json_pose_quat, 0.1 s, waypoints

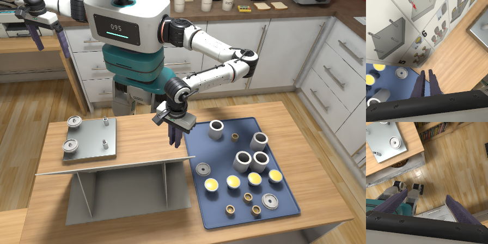R 259 -259 232, 0 0 -100, 0 -100 0, 128. L 425 373 106, 0 -1 -100, -20 -98 0, 13. Base. Camera 928 560 837, -63 -20 -75, -35 93 5
{"right": {"position": [0.259, -0.259, 0.232], "rotation": [0.001, -1.000, 0.000, 0.000], "gripper": 0.128}, "left": {"position": [0.425, 0.373, 0.106], "rotation": [0.002, 0.995, -0.102, 0.002], "gripper": 0.013}, "base": [0.000, 0.000, 0.000]}

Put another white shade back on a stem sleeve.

{"right": {"position": [0.260, -0.260, 0.232]}, "left": {"position": [0.425, 0.404, 0.104], "rotation": [-0.001, 0.994, -0.106, -0.001]}}
